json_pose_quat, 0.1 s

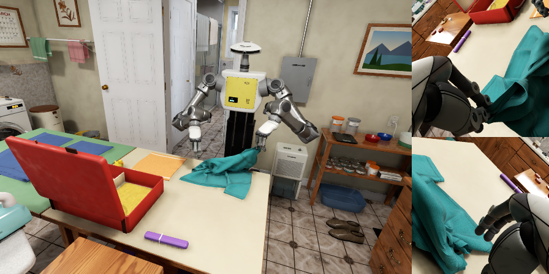R 635 -135 929, 4 2 -100, 94 35 4, 62, tips 12 12 134, 25 89 135, 7 90 135, -11 44 71. L 608 205 1015, 0 0 -100, -86 51 0, 0, tips 19 -54 131, 29 -61 137, 5 -42 130, -11 -51 131. Base. Camera 1653 225 1497, -88 -27 -40, -31 95 4
{"right": {"position": [0.635, -0.135, 0.929], "rotation": [0.012, 0.572, 0.820, 0.019], "gripper": 0.062, "thumb": [0.012, 0.012, 0.134], "index": [0.025, 0.089, 0.135], "middle": [0.007, 0.090, 0.135], "ring": [-0.011, 0.044, 0.071]}, "left": {"position": [0.608, 0.205, 1.015], "rotation": [0.001, -0.496, 0.868, 0.001], "gripper": 0.000, "thumb": [0.019, -0.054, 0.131], "index": [0.029, -0.061, 0.137], "middle": [0.005, -0.042, 0.130], "ring": [-0.011, -0.051, 0.131]}, "base": [0.000, 0.000, 0.000]}

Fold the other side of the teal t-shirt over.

{"right": {"position": [0.641, -0.120, 0.915], "rotation": [0.013, 0.608, 0.794, 0.017], "thumb": [0.012, 0.012, 0.133], "index": [0.025, 0.090, 0.135]}, "left": {"position": [0.608, 0.208, 1.017], "rotation": [0.001, -0.495, 0.869, 0.001], "thumb": [0.021, -0.078, 0.117], "index": [0.019, -0.032, 0.125], "middle": [0.006, -0.041, 0.129], "ring": [-0.011, -0.052, 0.131]}}
